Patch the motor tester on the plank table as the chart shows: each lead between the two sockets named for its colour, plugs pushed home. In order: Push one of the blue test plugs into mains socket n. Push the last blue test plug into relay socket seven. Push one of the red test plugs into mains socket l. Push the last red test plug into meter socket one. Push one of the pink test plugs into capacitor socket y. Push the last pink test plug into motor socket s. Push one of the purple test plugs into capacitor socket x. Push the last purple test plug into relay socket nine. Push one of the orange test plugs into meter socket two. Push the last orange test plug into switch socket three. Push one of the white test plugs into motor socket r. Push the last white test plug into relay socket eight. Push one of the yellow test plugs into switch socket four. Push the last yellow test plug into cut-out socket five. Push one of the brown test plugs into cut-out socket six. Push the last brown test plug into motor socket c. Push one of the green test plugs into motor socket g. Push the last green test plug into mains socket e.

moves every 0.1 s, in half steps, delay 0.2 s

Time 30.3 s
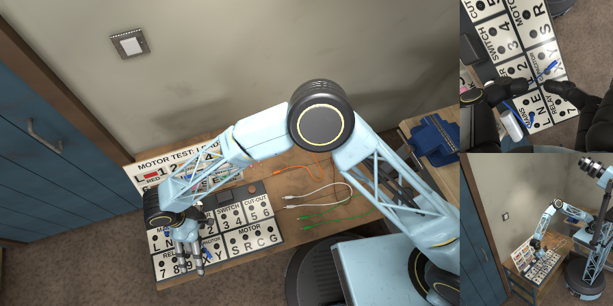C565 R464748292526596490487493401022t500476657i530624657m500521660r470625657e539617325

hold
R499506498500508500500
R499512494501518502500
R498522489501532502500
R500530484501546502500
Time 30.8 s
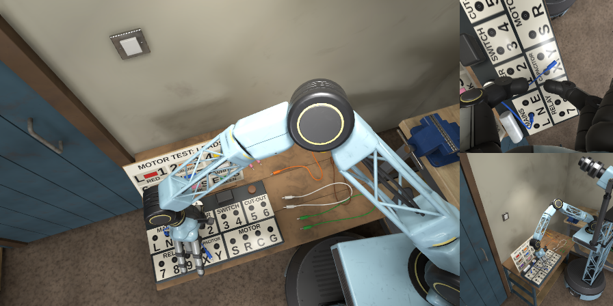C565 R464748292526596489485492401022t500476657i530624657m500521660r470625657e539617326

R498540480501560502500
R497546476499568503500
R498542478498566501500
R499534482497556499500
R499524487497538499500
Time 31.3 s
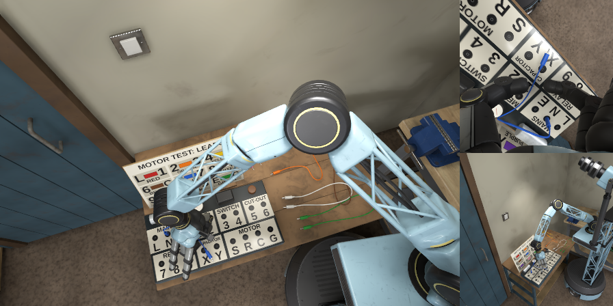C565 R463757286517596480442493419022t500476657i530624657m500522660r470625657e538618325

R499516494497522499500
R501506497498510501500
hold
hold
R500500500
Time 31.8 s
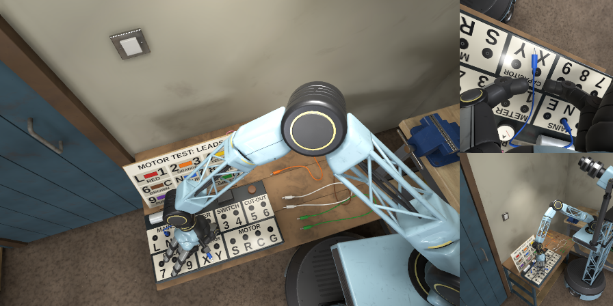C565 R462763283511596473419493442022t500476657i530624657m500522660r470625657e537618324

R500502500
R500516500
R501534497
R501554497
R502560499500498500500
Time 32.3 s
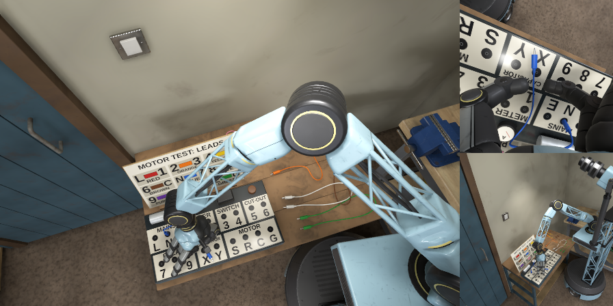C565 R462765283510596473419493442022t500476657i530624657m500521660r470625657e537619324

R500552500
R500538500
R502520499
hold
Rt500502502m500497500
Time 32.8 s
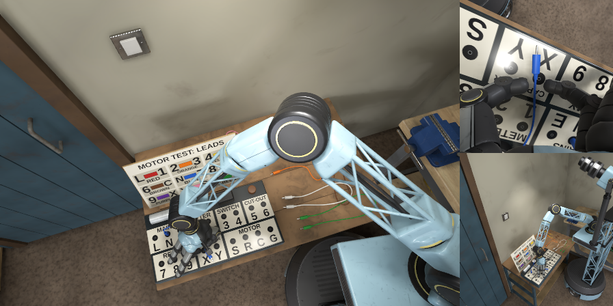C565 R462778283511596473419493441022t500476656i530624657m500521660r470625657e532628325

Rt500503502m500495500
hold
Rt500503502m500495500
Rm500495500
Rt500503501m500495500
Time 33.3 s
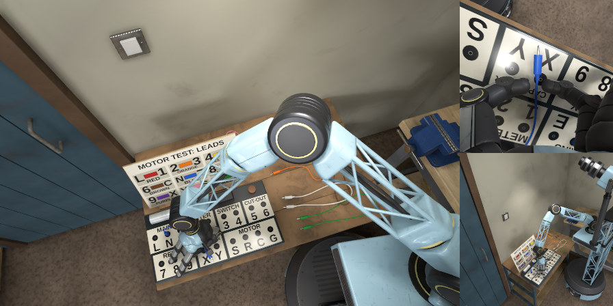C565 R463778283511596474419493441016t500478656i530624657m500518660r470625657e531628325

Rt500503501m500495500
Rt500504501m500495500
Rm500495500
Rt500504501m500495500
Rt500505501m500495500
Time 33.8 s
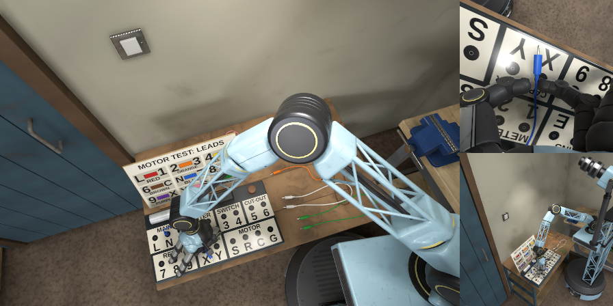C565 R463778283511596474419493441008t500479657i530624657m500511660r470625657e531628325

Rm500495500
Rt500505500m500496500
Rt500505500
hold
Rt500506500
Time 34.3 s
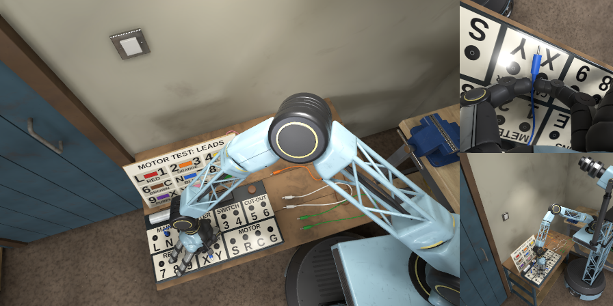C565 R463778284511596474419494441000t500481658i530624657m500505661r470625657e532628325

hold
hold
Rt500506500
Rt500501500
Rt500505498i500498502m500491495r500497502
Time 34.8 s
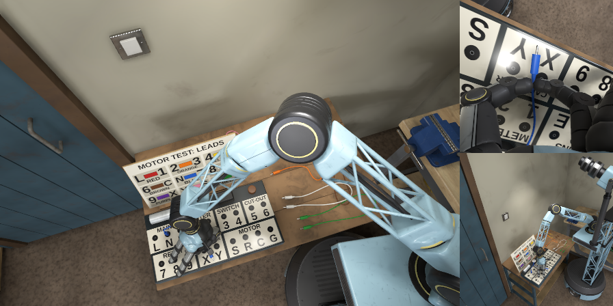C565 R463778284511596474419493441000t500483658i530624657m500505661r470625657e532628325

Rt500510495i500494505m500484489r500494505
Rt500514493i500493506m500480485r500493506
Ri500492506r500492506
Ri500492506m500481486r500492506
Ri500492506r500492506
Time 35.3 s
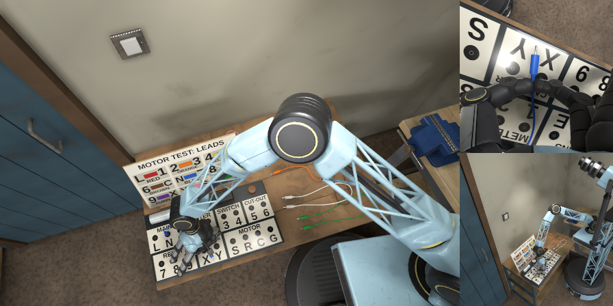C565 R463778283511596474419493441000t500483657i530620661m500503660r470620661e532628325

Ri500492505r500492506
Ri500492505
Ri500492505r500492505
Ri500492505r500492505
Ri500493504r500492505
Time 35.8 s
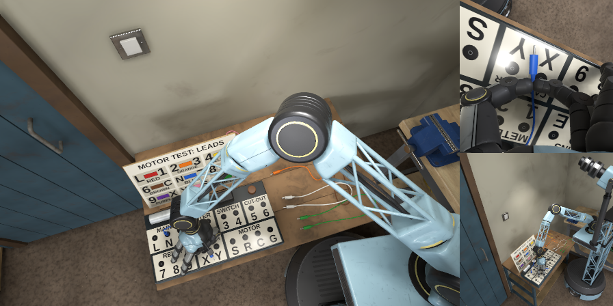C565 R462778283510596474419492441000t500483657i530608670m500503660r470616664e532628325

Rr500492505
hold
Ri500498501r500492505
R499504498
R499498498r500492505
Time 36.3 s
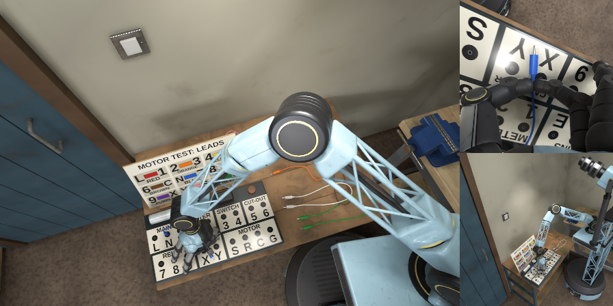C565 R462778283509596473419492441000t500483657i530599675m500503660r470614665e532628325

R502482499t500513493i500499500m500480486r500492505e507494503
R503462501t500513493i500499500r500492505
R501444502t500512494i500498500m500482487r500492505
R502434499t500509496i500496501m500487491r500492505
R502442499t500507497m500490494r500491504
